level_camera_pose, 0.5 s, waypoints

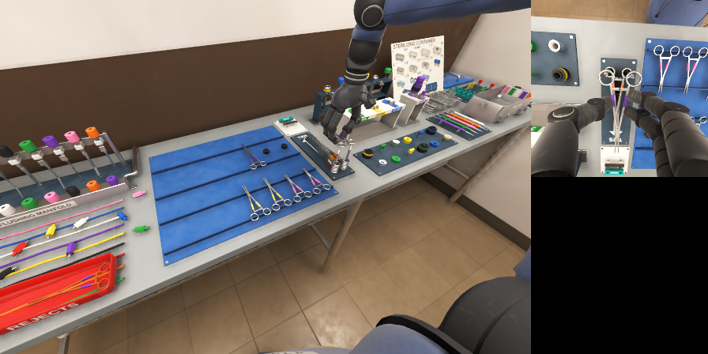R 248 406 619, -2 100 -1, -91 -2 -42, 19, tips 0 -22 176, 15 21 178, -15 17 178. Base. Head -14 44. Camera 538, 0 70 71, 100 0 0
R562602405498600499409498458019t500500500i500500500m500500500 B500500500 E500500

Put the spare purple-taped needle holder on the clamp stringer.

R562603405499600500409499458004t500511496i500493497m500493497 E501500
